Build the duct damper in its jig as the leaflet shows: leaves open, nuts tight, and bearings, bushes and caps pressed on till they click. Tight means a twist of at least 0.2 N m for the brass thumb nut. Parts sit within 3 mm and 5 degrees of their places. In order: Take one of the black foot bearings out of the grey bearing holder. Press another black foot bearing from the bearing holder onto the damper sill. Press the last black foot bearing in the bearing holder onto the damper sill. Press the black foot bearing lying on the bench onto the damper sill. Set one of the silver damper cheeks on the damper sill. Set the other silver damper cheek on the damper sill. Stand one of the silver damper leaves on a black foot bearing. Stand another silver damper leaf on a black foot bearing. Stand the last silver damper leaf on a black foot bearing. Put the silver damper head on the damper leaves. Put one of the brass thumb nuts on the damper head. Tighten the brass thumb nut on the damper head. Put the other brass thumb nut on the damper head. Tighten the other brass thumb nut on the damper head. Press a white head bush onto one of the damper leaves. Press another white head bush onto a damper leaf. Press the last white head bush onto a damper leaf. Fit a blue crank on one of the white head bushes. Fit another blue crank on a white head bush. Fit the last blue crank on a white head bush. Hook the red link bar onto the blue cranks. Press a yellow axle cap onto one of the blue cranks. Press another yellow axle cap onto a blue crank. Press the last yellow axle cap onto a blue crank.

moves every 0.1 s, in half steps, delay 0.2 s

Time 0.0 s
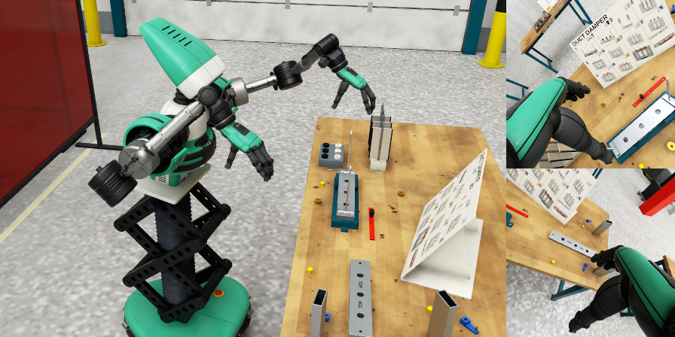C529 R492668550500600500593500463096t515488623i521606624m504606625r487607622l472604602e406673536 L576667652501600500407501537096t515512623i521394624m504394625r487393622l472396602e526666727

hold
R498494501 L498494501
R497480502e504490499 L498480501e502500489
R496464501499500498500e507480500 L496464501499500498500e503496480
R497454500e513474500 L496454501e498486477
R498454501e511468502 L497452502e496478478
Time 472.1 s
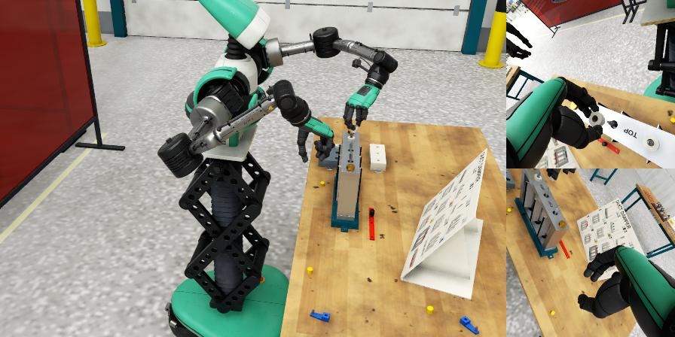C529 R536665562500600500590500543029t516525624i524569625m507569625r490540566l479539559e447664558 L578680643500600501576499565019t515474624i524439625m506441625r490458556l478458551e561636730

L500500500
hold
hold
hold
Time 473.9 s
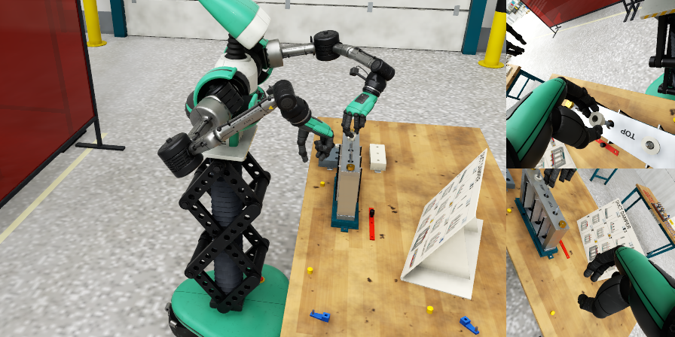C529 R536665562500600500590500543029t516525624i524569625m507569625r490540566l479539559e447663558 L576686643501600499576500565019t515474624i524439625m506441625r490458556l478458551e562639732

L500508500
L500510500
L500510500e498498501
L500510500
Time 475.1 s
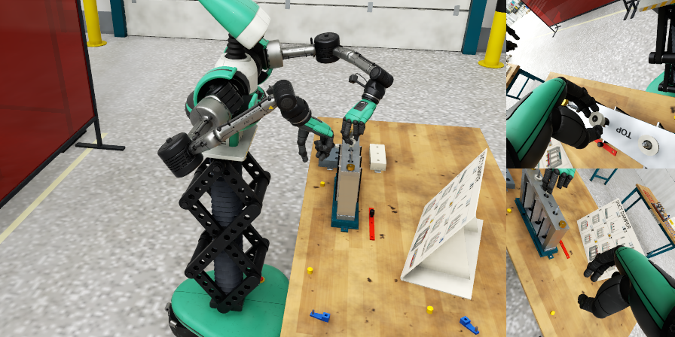C529 R536665562500600500590500543029t516525624i524569625m507569625r490540566l479539559e447663558 L577692643501600498576500566019t515474624i524439625m506441625r490458556l478458551e562641732

L498508501
L500508500
L500508500
L500506500
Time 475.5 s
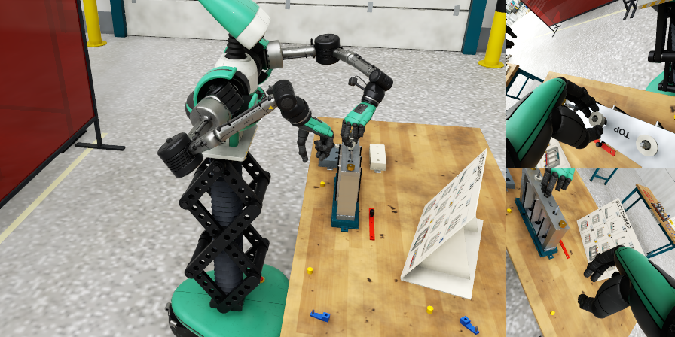C529 R536665562500600500590500543029t516525624i524569625m507569625r490540566l479539559e447663558 L576695643501600498576500566019t515474624i524439625m506441625r490458556l478458551e563642732

L500506500
L500508500
L500510500t502490498m500504498r500499500
L500510500
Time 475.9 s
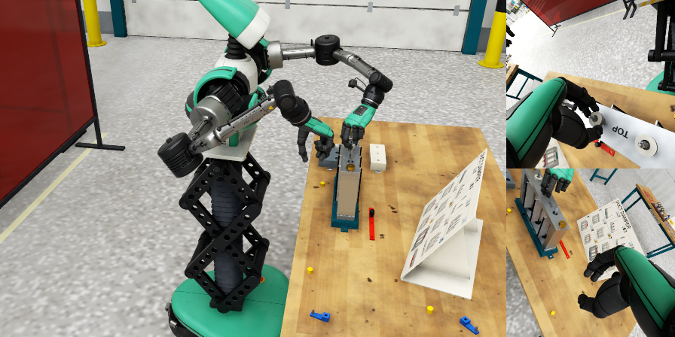C529 R536665562500600500590500543029t516525624i524569625m507569625r490540566l479539559e447663558 L577696643501600498576500566019t515474624i524439625m506441625r490458556l478458551e563643732

L500508500
hold
hold
hold
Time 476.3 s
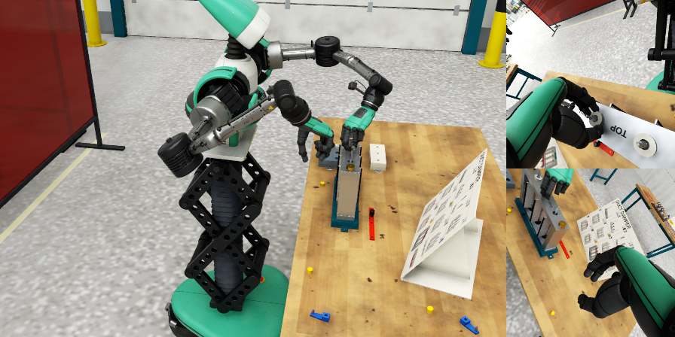C529 R536665562500600500590500543029t516525624i524569625m507569625r490540566l479539559e447663558 L577698643501600498575500566019t516474624i524439625m506441625r490457556l478458551e563644732

hold
Lt500492498i499505498m499503499
Lt500497500i500502500m500501500
Lt500501500i500499500m500499500
Lt500501500i500499500
Lt500502500i500498500m500498500
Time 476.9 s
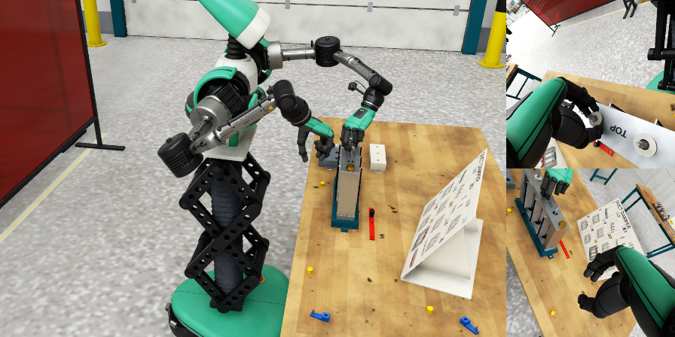C529 R536665562500600500590500543029t516525624i524569625m507569625r490540566l479539559e447663558 L577698643501600498576500566021t515475625i524439626m506440625r490457556l478458551e563644732

Lt501502500i500497500m500498500
Lt500504500i500494500m500493500r500501501l500501501
Lt500502500i500494500m500492500r500502504l500500503
L500500500t499499500l500501504
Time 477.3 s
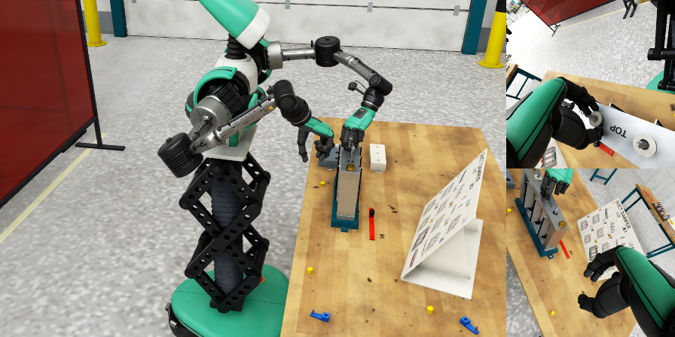C529 R536665562500600500590500543029t516525624i524569625m507569625r490540566l479539559e447663558 L577698643501600498576500566026t516477624i524436626m506438625r490457556l478458551e563644732

Lr500503504l501503504
Lt500498500r500501505l501502504
Ll501501504
Lt500499500r500499503l500500502
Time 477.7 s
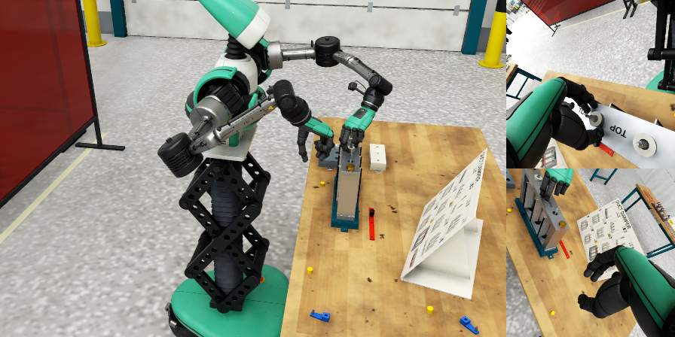C529 R536665562500600500590500543029t516525624i524569625m507569625r490540566l479539559e447663558 L577698643501600498576500566032t515477624i524431626m506430625r490460561l478461556e563644732

L500494500r500500502l500500502
L501490502t500497500i500504500m500503500
L500486503t500495500i500506500m500505500r500500501
L501486504t500495500i500506500m500505500e500488500
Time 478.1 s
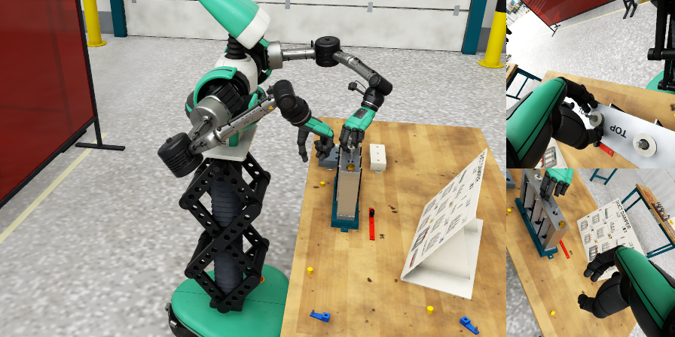C529 R536665562500600500590500543029t516525624i524569625m507569625r490540566l479539559e447663558 L577698643501600498576500565031t515476624i524431626m506431625r490460565l478461559e563644732

L502490503t500495500i500506500m500506500
L502496503t500496500i500506500m500505500
L501498502t500496500i500506500m500506500
Lt500495500i500505500m500506500
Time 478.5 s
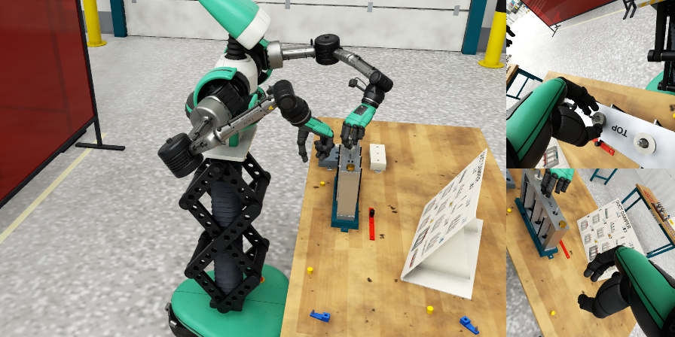C529 R536665562500600500590500543029t516525624i524569625m507569625r490540566l479539559e447664558 L577695644501600498576500566017t515470625i524439626m506438626r490460566l479461560e563642732

Lt499495500
Lt499497500m500501500
Lt500496499i499502499m500503499r500500499l500500499
Lt500498500i500500499m500500499r499500500l501500500
